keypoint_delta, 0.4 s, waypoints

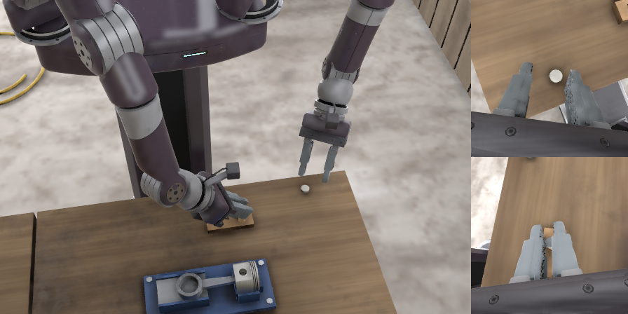R 14 1001 700, 62 73 29, 42 0 -91, 13. L 167 999 790, -20 81 -56, -94 0 34, 40. Base. Camera 1052, 0 77 64, 100 0 0

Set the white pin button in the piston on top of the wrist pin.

R499460491509500482497501504 L500500500 B500500500
